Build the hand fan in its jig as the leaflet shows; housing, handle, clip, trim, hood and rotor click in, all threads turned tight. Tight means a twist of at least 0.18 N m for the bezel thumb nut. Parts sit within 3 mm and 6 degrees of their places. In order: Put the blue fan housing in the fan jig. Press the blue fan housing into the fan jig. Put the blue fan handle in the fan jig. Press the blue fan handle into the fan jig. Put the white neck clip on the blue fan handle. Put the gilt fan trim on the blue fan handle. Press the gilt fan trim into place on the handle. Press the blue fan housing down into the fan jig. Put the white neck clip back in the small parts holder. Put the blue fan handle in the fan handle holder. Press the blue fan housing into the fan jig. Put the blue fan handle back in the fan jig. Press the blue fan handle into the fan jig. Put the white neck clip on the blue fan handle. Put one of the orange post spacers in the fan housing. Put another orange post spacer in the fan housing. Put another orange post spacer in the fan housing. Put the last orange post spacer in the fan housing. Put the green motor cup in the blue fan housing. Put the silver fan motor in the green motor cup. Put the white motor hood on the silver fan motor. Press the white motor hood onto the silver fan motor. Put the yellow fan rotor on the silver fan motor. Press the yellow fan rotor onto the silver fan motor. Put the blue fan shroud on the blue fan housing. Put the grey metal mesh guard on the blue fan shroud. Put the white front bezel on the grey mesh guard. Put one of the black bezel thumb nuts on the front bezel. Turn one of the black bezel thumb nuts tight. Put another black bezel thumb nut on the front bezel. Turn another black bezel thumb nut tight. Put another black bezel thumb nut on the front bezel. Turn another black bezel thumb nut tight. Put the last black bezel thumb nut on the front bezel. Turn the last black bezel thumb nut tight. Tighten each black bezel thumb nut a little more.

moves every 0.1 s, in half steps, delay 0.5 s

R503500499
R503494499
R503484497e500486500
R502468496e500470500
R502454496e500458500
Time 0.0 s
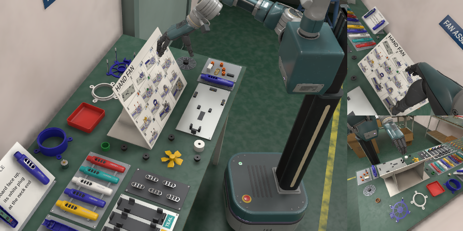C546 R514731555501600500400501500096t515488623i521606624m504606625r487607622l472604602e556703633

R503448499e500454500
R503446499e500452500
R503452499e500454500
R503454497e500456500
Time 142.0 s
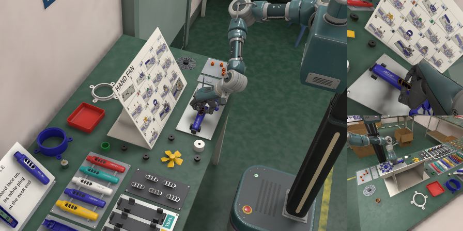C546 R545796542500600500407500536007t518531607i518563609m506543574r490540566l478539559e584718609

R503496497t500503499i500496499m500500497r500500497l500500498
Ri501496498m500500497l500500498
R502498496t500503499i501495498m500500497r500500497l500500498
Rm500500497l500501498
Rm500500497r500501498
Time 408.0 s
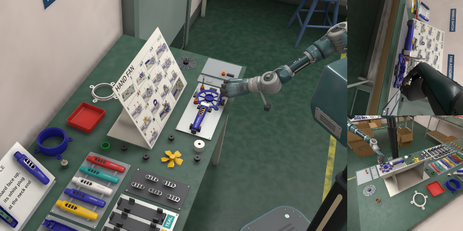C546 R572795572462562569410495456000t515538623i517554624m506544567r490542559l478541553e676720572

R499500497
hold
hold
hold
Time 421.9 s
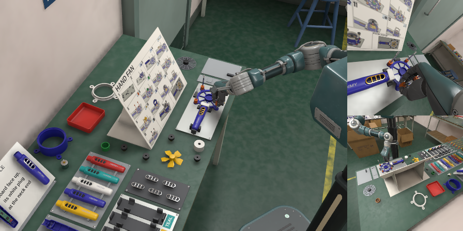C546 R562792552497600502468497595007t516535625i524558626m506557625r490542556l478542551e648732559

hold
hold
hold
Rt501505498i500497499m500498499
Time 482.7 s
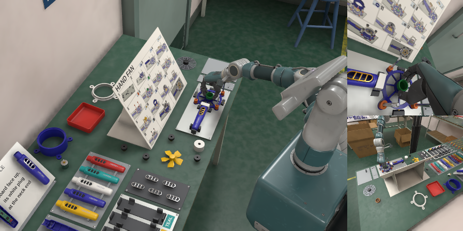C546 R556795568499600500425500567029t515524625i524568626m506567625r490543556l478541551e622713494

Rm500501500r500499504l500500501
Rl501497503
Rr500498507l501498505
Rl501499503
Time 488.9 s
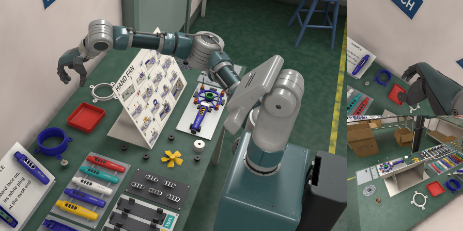C546 R431718497500600500407500537036t515521625i524572626m506572625r490540566l478539559e534686499

R481600464e478538486
R480600465e477536484
R478598465
R479600463
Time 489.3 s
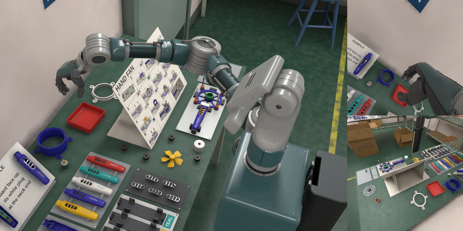C546 R428730493500600499407501537036t515521625i524572626m506572625r490540566l478539559e532690498

R478600465
R480598465
R482594466e468542467
R484578471
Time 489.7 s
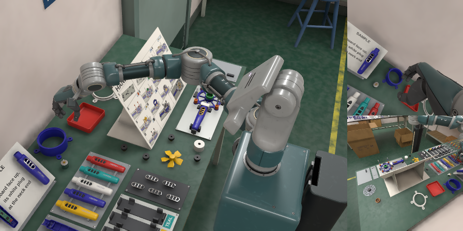C546 R423751486501600499407501537036t515521625i524572626m506572625r490540566l478539559e528698496

R487556479
R493536486
R498522490
R500508496
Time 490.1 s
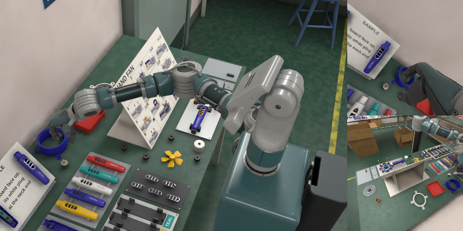C546 R418772480501600499407501537036t515521625i524572626m506572625r490540566l478539559e522708490

R500502496
hold
R502498496
hold
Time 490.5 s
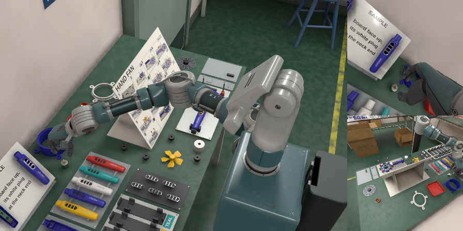C546 R416783476501600499407501537036t515521625i524572626m506572625r490540566l478539559e518714485

hold
hold
hold
hold
R503498499
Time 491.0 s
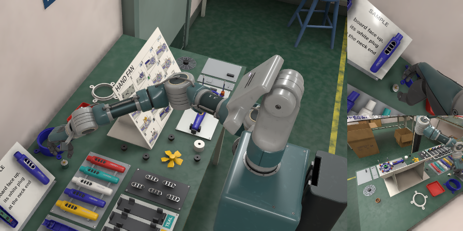C546 R416784476500600500407500537036t515521625i524572626m506572625r490540566l478539559e517715484

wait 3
R501524498
R499550497
R500558496
R501546498
R503532499
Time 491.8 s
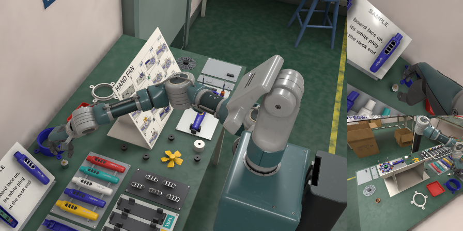C546 R416784476500600500407500537036t515521625i524572626m506572625r490540566l478539559e518715485

R503520499
R502510496
hold
hold
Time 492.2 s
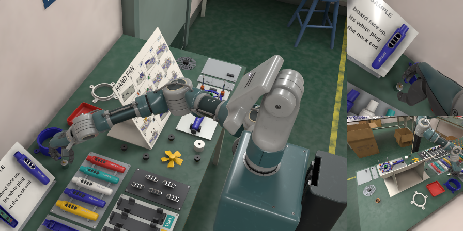C546 R415793476501600499407501537036t515521625i524572626m506572625r490540566l478539559e516719482

hold
hold
Rt500506500i500495500m500496500
hold
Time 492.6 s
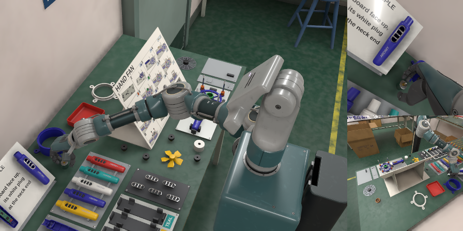C546 R416798476500600500407501537036t515521625i524572626m506572625r490540566l478539559e516721480

Rt500506500i500494500m500496500
Rt500505500i500494500m500496500
Rt500505500i500494500m500496500
Rt500505500i500497500m500496500
Rt500500499i500500499m500495500
hold
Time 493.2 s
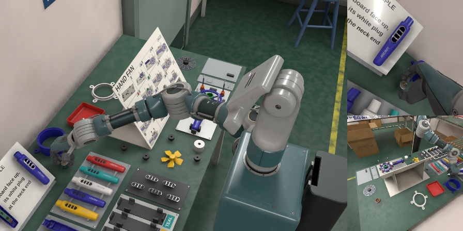C546 R416797476500600500407500537027t515526625i524568626m506569625r490540566l478539559e516721480

Rt500503499i500498499m500501500
Rt501509498i499496499m500500499
Rt501512498i499494499m500498499r500500497l501501498
Rm500496499
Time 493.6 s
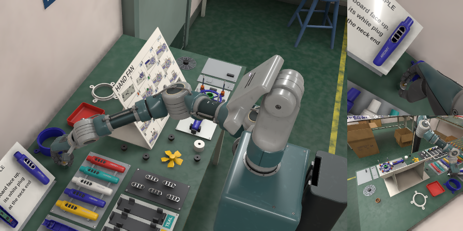C546 R415797476500600500407500537021t515529625i524564626m506564625r490540566l478539559e516721480

R501488498t501509498r500500497l501501497
R503470499i499493499r500500497e498480510
R520454500m500496498r500500497l500500498
R553450498i499493498r500500497l500500498
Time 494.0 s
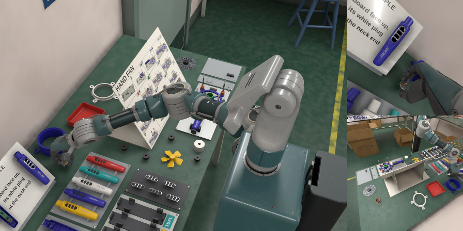C546 R416797476500600500407500537020t515530624i524564625m506564625r490540566l478539559e516721480

R586458497t501510498r500500497l500500498
R606474497l500501498
R616488497t502513497i499493498r500501498l500501498
R619492496501500498500r500501498l500501498e591482547
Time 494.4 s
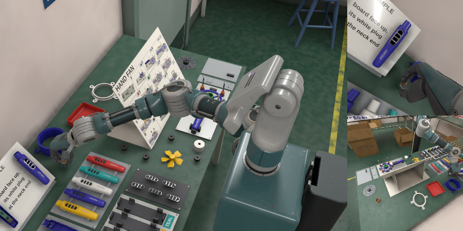C546 R416794476500600500407500537019t515530624i524564626m506563625r490540562l479540556e516720481

R619494496
R617494495m500496499r499501499l500501499
R618494498
R618492498
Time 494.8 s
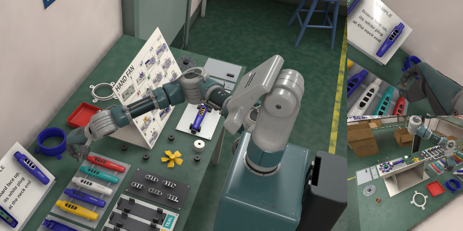C546 R433787475500600500407500537018t514530625i524563626m506563625r490540559l479540553e530716492

R618492498r500502499
R617494495
R617494499
R616492508
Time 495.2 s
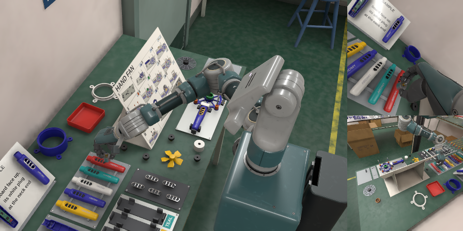C546 R458785475500600500407500537018t514530625i524563626m506563625r490541557l478542551e549712500

R613492519
R611492531
R604492548
R595492562
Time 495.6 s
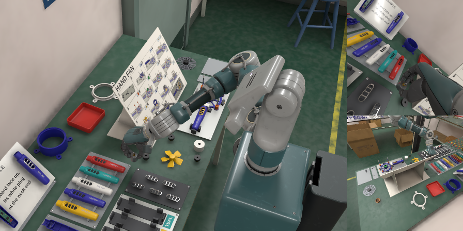C546 R482783474500600500407500537018t514530625i524563626m506563625r490543556l478542551e570707504

R586492575t503512496i498492497e577432465
R575492586e567442465
R564492596
R555492601498502499500
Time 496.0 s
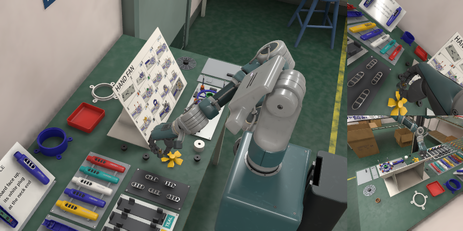C546 R505782479500600500407500537018t514530625i524563626m506563625r490543556l478542551e591695502

R550492603
R548492603
R546494597
R541494589
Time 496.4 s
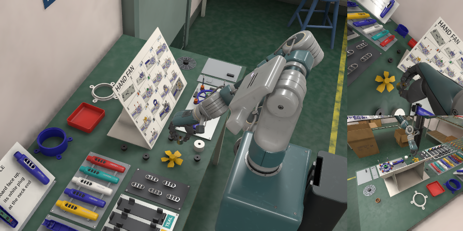C546 R522780496500600500407500537018t515530624i524564625m506563625r490543556l478542551e607681495

R539494584
R542494587e448480515
R548494596
R553494600
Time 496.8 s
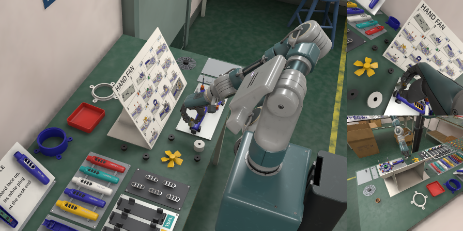C546 R533779517501600499407501537018t515530624i524564625m506563625r490543556l478542551e609670493

R552494602
R549500601
R548508598
R540526575
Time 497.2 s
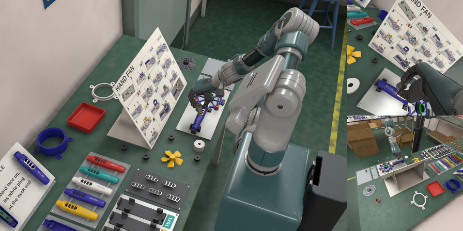C546 R541777536501600499407501537018t515530624i524564625m506563625r490543556l478542551e597662496

R527540548503502499500
R515540521
R507526505
R502510496
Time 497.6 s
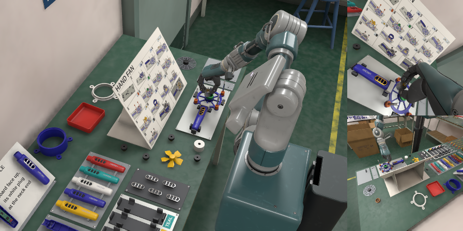C546 R552777558501600499407501537018t515530624i524564625m506563625r490543556l478542551e591666499

R500502496502500501500
hold
Rt501512497m500496498
hold
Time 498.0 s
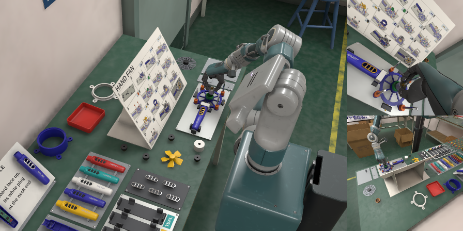C546 R557785568501600499407502537018t516530624i524564625m506563625r490543556l478542551e591680502

hold
hold
hold
R501494492
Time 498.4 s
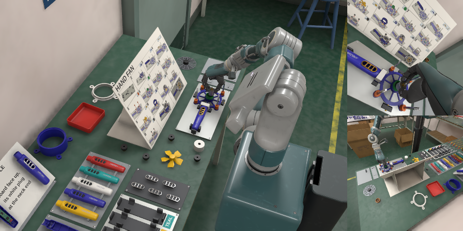C546 R557786568501600500407501537018t516530624i524564625m506563625r490543556l478542551e592682502

hold
hold
hold
R497500497498498504500
R497504497496498505500
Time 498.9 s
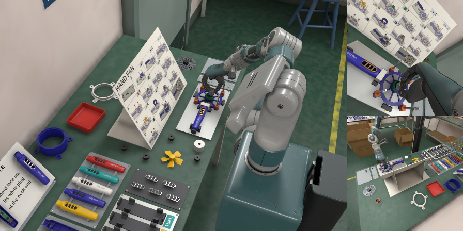C546 R557786568501600500407501537018t515530624i524563625m506562625r490543556l478542551e592682502

R497508497496498505500
R499510497497500503500t500512497i499492498
R500512496
R502514494
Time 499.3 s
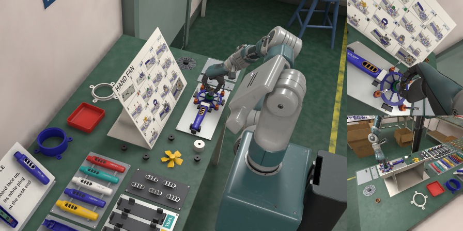C546 R556786567501600500407501537018t515530624i524563625m506562625r490543556l478542551e592682502

R500514494
R500510494
R500504494
hold
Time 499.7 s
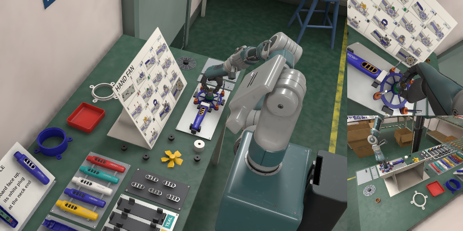C546 R555788568498600497407499537018t515530624i524563625m506563625r490543556l478542551e594687502

hold
hold
hold
Rt501506499i499496499m500498499
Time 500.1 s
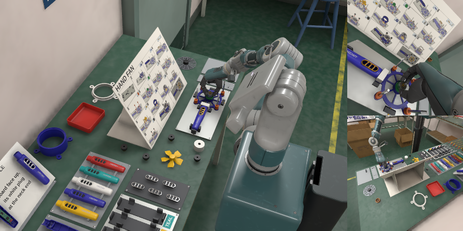C546 R555791568498600497407499537018t514530624i524563625m506563625r490543556l478542551e595692501

Rt500501500i500499500m500499500
Rt500499500i500501500m500501500
Rt500499500i500502500m500502500
Rt500498500i500503500m500503500
Rt500498500i500503500m500503500
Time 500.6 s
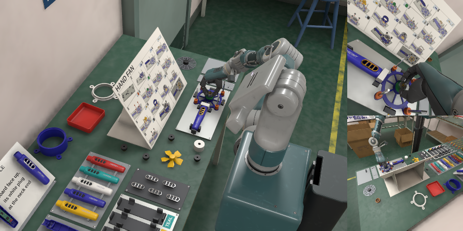C546 R555791568498600497407499537018t514530624i524563625m506563625r490543556l478542551e595692501

Rt501496500i500504500m500504500r500499504l501498502
Rl500499502
Rt501498500r500498507l500498505
Rr500500504
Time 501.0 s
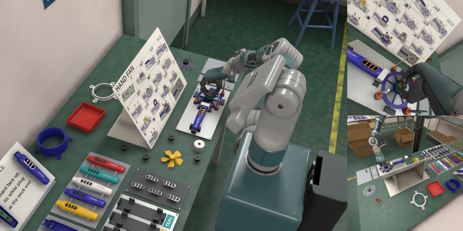C546 R555791568498600497407499537022t514528625i524565625m506564625r490543556l478542551e595692501

Rr500501503
Rr500500502l501500502
hold
Rl500500502
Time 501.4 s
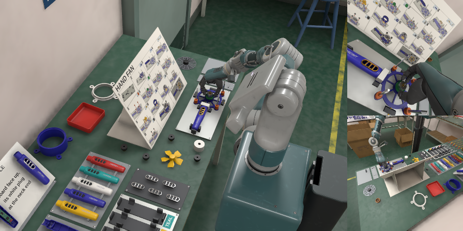C546 R555791568498600497407499537030t515524625i524569625m506568625r490542559l478541553e595692501

Rt500501500r500499501l500500502
R502484494
R502458494r500499501
R500430494500498500500
R499408493r500500501
R500396494
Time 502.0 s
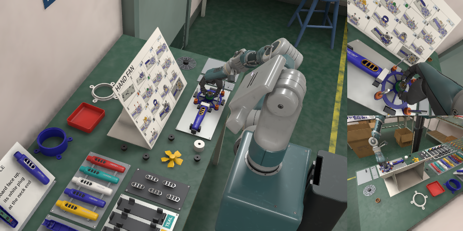C546 R555791568498600497407499537030t515524625i524569626m506569625r490541564l479539558e595692501

R500392494
R500396489500500500500
R500400478
R503416456
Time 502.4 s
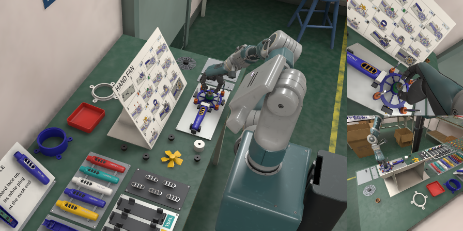C546 R555784568498600497407499536030t515525625i524569626m506569625r490540566l478539559e592683502

R505442426503500499500
R507470405503500497500
R508488399
R508498410501500498500
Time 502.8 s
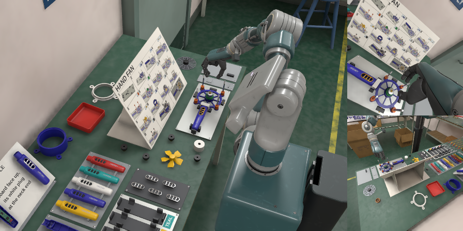C546 R555763567498600497407499536030t515525625i524569625m506569625r490540566l478539559e587663499

R505500431501500498500
R503500451
R501500468501498498500
R501500481
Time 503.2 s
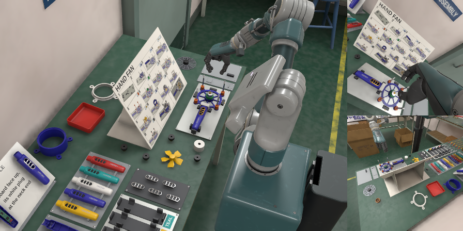C546 R556750554499600499407499537030t515525625i524569626m506569625r490540566l478539559e589645490

R499498491
hold
hold
hold
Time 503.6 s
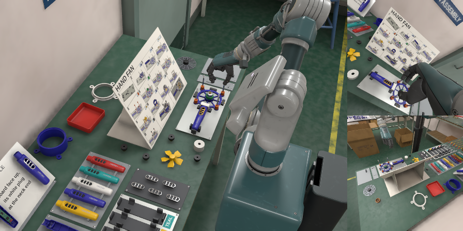C546 R557750539500600500407500537030t515525625i524569625m506569625r490540566l478539559e595639484

hold
hold
R500500500
hold
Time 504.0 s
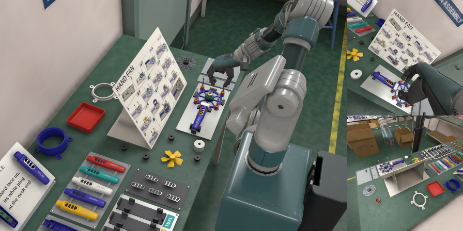C546 R557750537501600500407500536030t515525625i524569625m506569625r490540566l478539559e596638483

hold
R499500497
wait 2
R498498499
R491498501502502501500
